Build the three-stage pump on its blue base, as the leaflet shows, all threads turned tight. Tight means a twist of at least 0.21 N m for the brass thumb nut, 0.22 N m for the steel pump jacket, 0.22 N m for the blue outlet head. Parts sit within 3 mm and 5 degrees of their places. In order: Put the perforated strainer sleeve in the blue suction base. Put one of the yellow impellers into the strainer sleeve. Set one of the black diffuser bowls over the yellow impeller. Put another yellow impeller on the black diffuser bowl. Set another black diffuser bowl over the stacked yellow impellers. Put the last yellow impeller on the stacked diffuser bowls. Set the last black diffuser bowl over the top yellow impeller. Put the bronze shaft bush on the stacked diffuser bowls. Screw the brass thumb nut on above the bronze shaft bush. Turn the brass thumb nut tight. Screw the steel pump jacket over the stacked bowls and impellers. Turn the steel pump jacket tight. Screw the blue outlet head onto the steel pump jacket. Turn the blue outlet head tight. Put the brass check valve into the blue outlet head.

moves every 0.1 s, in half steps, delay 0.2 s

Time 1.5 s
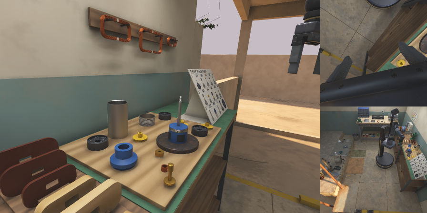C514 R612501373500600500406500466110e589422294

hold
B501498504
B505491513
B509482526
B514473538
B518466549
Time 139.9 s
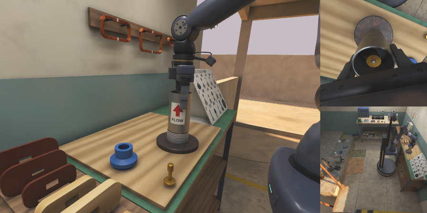C514 R523531386500600500486500401074e582425348

R499498503500606500500
R499498503500604500500
R499500503500604500500
R499500503500606500500
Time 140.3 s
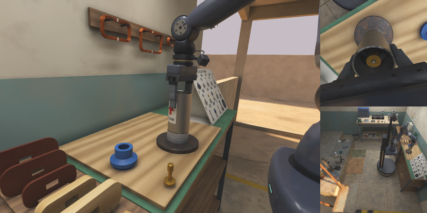C514 R523531386500600500426500432074e582425348

R500500504502606499500
R500500504502606499500
R500500504502606499500
R502500503502604499500
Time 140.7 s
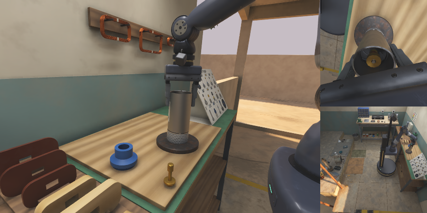C514 R523532386500600500401500514074e582425348

R502500503502604499500
R502500503500606500500
R502500503500604500500
R502500503500606500500
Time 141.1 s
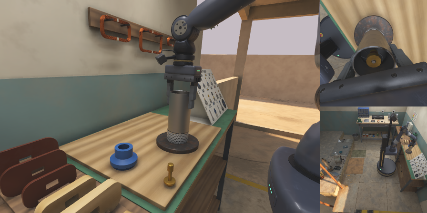C514 R523532386500600500439500580074e582425348

R502500503500604500500
R501500502500598500500
R501498502500562500500
hold
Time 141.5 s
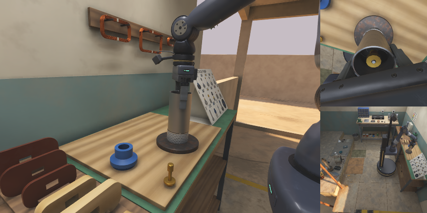C514 R523532386500600500513500599074e582425348

R501498502500504500500
hold
hold
R501498502500500500510
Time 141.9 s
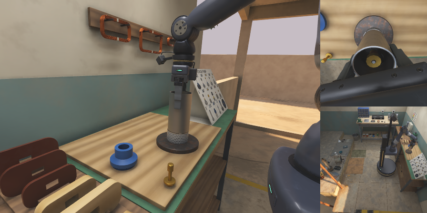C514 R523532386500600500531500595074e582425348

R501498502500500500509
R503500501
hold
R503500501499492498500
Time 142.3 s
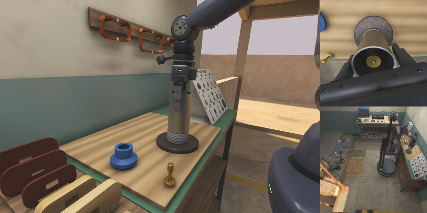C514 R523531386500600500531500595083e582425348

R500498500500456500500
R500498500500418500500
R502500499500400500500
R503500501500396500500
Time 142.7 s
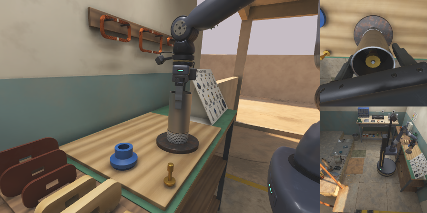C514 R523532386500600500509500600083e582425348

R503500501500394500500
R502498499498396501500
R500498500498396501500
R501498502500396500500
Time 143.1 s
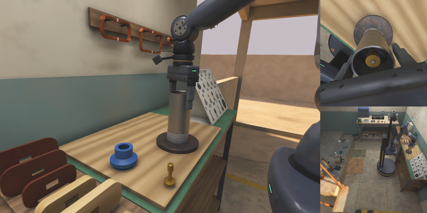C514 R523532386500600500444500583083e582425348

R503500501500396500500
R502500499500396500500
R500500500500396500500
R500500500500396500500
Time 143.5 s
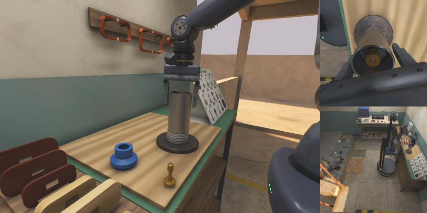C514 R523532386500600500402500519083e582425348

R503500501500396500500
R503498501500394500500
R502498499500396500500
R500498500500398500500
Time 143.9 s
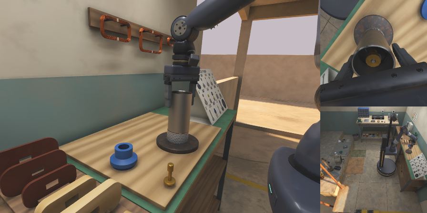C514 R523532386500600500423500436083e582425348

R500500500500398500500
R503500501499396498500
R503500501499394498500
R501498502498394501500
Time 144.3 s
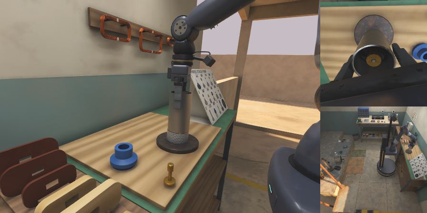C514 R523532386500600500490500401083e582425348

R500498500498396501500
R502500499500396500500
R502500499500396500500
R502500499500402500500
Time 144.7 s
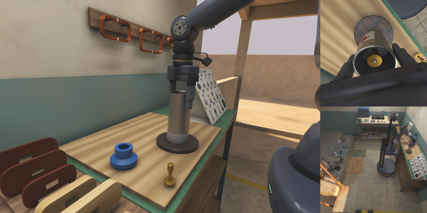C514 R523531386500600500556500417083e582425349

R501498502501438502500
hold
R503498501500498500500
R502500499500500500484
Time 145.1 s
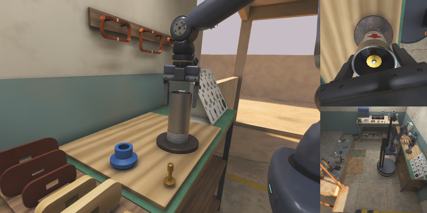C514 R523531386500600500595500469083e582425348

hold
hold
hold
R500500500500508500500
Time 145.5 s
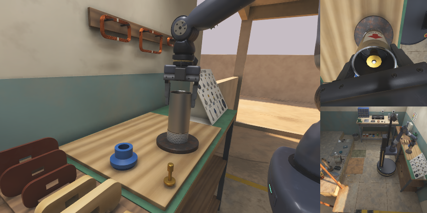C514 R523532386500600500595500470074e582425348

R500500500500544500500
R500500500500580500504
R500500500500596500500
R500500500500602500500
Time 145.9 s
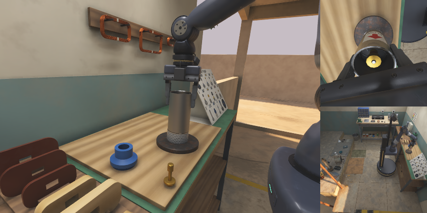C514 R523532386500600500590500457074e582425348

R500500500500602500500
R498500501500604500500
R498500501500602500500
R499500503500602500500
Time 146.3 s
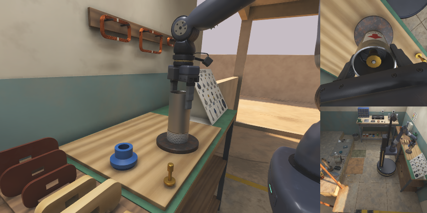C514 R523532386500600500528500404074e582425348

R499500503500602500500
R499500503500600500500
R499500503500602500500
R499500503500602500500
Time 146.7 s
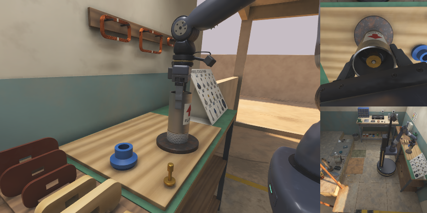C514 R523532386500600500463500407074e582425348

R499500503500602500500
R499500503500602500500
R500500504502604499500
R500500504502602499500
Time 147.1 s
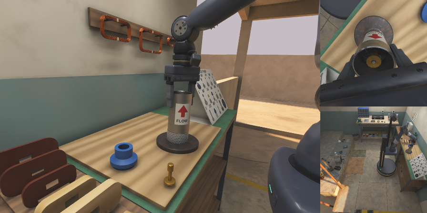C514 R523532386500600500406500467074e582425348

R500500504502602499500
R500500504502602499500
R502500503502602499500
R502500503502600499500
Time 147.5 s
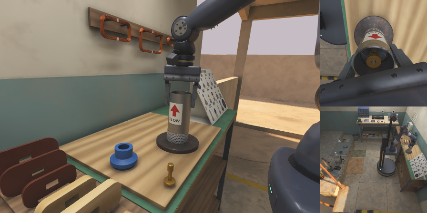C514 R523532386500600500405500532074e582425348

R502500503500594500500
R502500503500584500500
R502500503500570500500
R502500503500556500500
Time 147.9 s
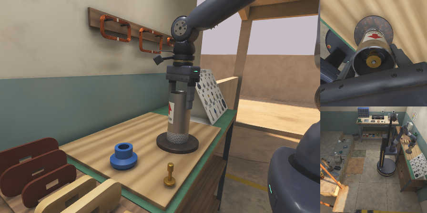C514 R523532386500600500458500591074e582425348

R502500503500536500500
hold
hold
R501500502500504500510
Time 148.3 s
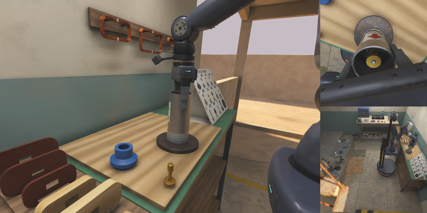C514 R523532386500600500488500599074e582425348

hold
hold
hold
R503494501
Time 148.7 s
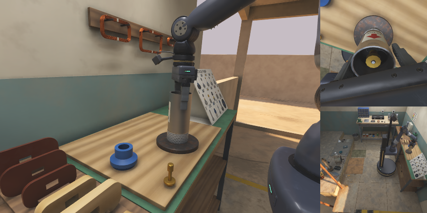C514 R523532386500600500490500600084e582425348

R503476501
R502452499
R499432498500496500500
R495420496500490500500
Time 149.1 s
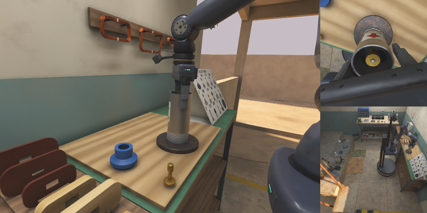C514 R523528386500600500491500600084e584424347

R483424482499470498500
R467438471499446498500
R452468461500426500500
R445496453500414500482
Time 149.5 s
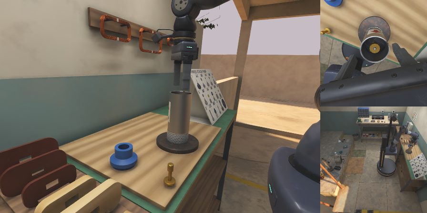C514 R521514384500600500480500598084e588423344

R440518449500408500500
R440532449498406501500
R441546451498408501500
R441554451498408501500
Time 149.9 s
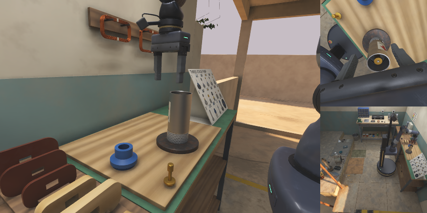C514 R507513373500600501421500561070e580425343

R441562451498408501500
R444568452498412501500
R448576454498416501500
R453582458500422500500
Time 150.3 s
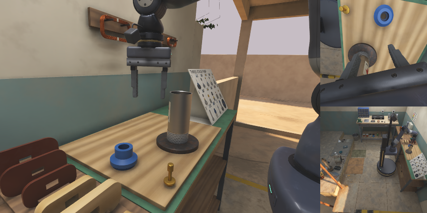C514 R494525363501600500400501496066e566430343

R460580468501438502500
R472574475499454503500
R486556487498474501500
R494538494498488501500
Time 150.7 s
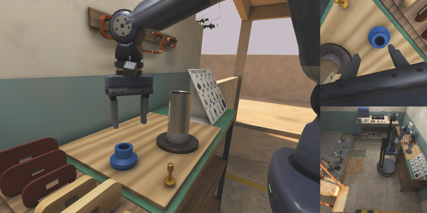C514 R485541355501600501413501450066e555436342

R502516499
R503502501
hold
R503498501
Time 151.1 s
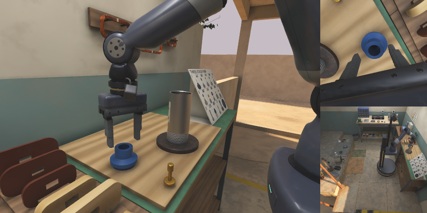C514 R483550353500600500421500439066e550440342

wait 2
R500512500
R498528501
R498534501
R500528500500500500493
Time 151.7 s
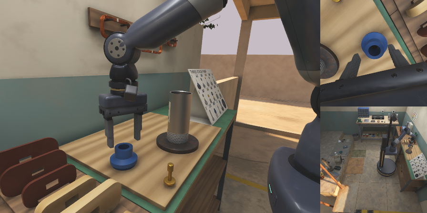C514 R483551353500600500420500439066e549441342

R503518501
R503508501500500500477
hold
hold
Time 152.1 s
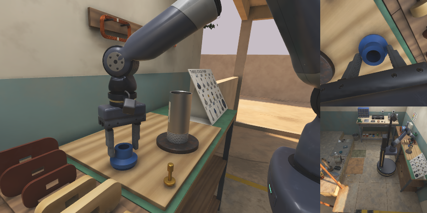C514 R482557353500600500420500439059e546444342

hold
R501494502501500502490
R503476501501500502490
R503448501500498500490
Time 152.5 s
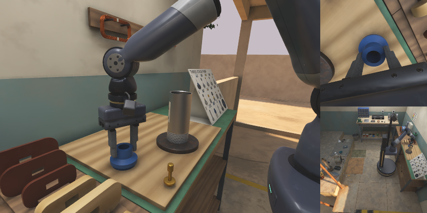C514 R482558353500600500420500439047e546444342

R507418505500494500500
R513396511500488500500
R524392518500480500500
R530396524500472500500
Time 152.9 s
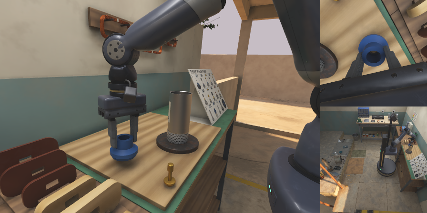C514 R483546354500600500422500437047e554438342

R540404532500462500500
R548410539498454501500
R558418545498448501500
R563428549500442500500
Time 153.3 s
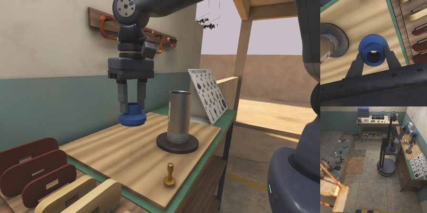C514 R488527358500600500437500423047e564431342

R569438555500434500500
R571452558500432500500
R572464560500432500500
R571474558500430500500
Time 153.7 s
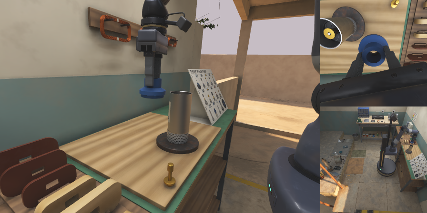C514 R502511369500600499476499403047e578425343

R567488556502434499500
R561502550503442501500
R542514533500460500500
R523520519500476500500
